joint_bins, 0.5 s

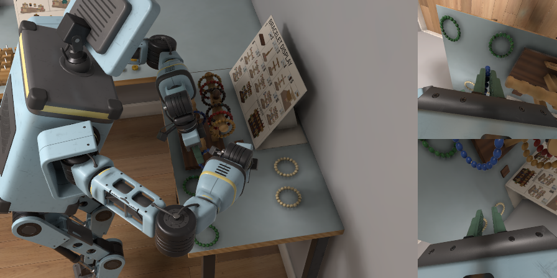R joints 117 62 -98 109 -88 49 -105, 544 -233 144, 34 45 -83, 37 74 56, 20. L joints 104 -3 -82 98 -115 85 -87, 413 -157 142, 22 -29 -93, 13 96 -26, 10. Torso joints 418. Base. Camera 92 -1253 1481, 21 64 -74, 96 -29 1

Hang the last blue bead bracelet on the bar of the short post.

127 56 108 59 83 154 139 47 133 159 113 162 134 152 132 0 128 128 128 128
